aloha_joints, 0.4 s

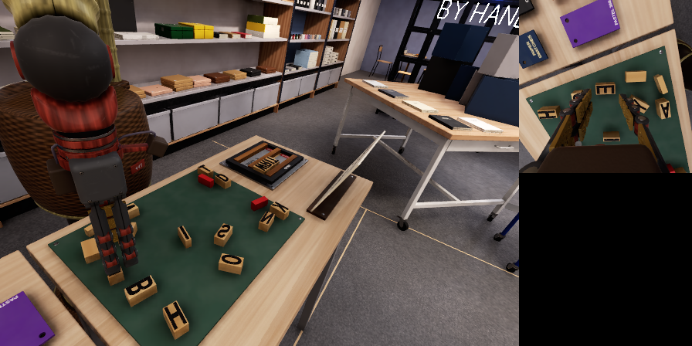R joints 39 18 33 90 0 39 85, 470 -353 66, 0 0 -100, -83 56 0, 51. Torso joints 255. Base. Camera 745 -567 411, -21 82 -53, 94 32 12
[0.679, 0.313, 0.578, 1.573, 0.001, 0.676, 1.489, 0.39, 0.255, 0.000, 0.000, 0.000]

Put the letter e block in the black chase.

[0.678, 0.344, 0.596, 1.564, 0.001, 0.637, 1.490, 0.39, 0.255, 0.000, 0.000, 0.000]
